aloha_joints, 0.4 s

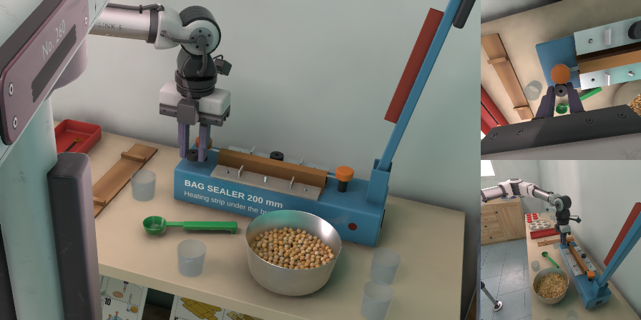R joints -24 97 97 99 -95 -82 -61, 710 -224 102, 0 0 -100, -25 -97 0, 23. Torso joints 613. Base. Camera -300 -310 710, 85 0 -52, 4 -100 7
[-0.412, 1.689, 1.692, 1.732, -1.666, -1.432, -1.056, 0.21, 0.613, 0.000, 0.000, 0.000]

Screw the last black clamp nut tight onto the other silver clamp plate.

[-0.266, 1.727, 1.675, 1.676, -1.710, -1.449, -1.426, 0.00, 0.612, 0.000, 0.000, 0.000]
